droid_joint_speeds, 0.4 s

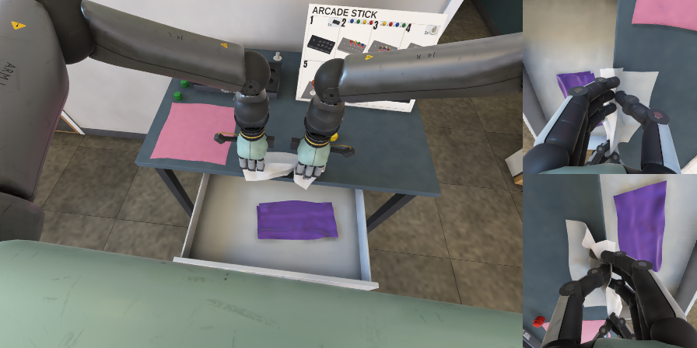R joints 96 17 -117 98 -63 2 -10, 499 -67 868, 0 1 -100, -100 0 0, 0, tips 0 -9 145, 23 -3 145, 0 9 149, -23 -4 145. L joints 95 20 -116 98 -65 1 -12, 496 83 867, -1 0 -100, 100 -1 -1, 0, tips 0 16 143, 23 5 144, 0 0 146, -23 5 144. Torso joints 767. Base. Head 8 60. Camera 122 9 1476, 49 7 -87, 14 -99 0

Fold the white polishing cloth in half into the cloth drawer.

[-0.12, -0.07, -0.06, -0.21, 0.09, -0.03, -0.12, 1.00, 0.000, 0.000, 0.000, 0.000, 0.000, 0.000, 0.000, 0.000, 0.000, 0.000, 0.000, 0.000, -0.11, -0.07, -0.08, -0.24, 0.11, -0.01, -0.14, 1.00, 0.000, 0.000, 0.000, 0.000, 0.000, 0.000, 0.000, 0.000, 0.000, 0.000, 0.000, 0.000, -0.004, 0.000, 0.000, 0.000, 0.00, 0.00]
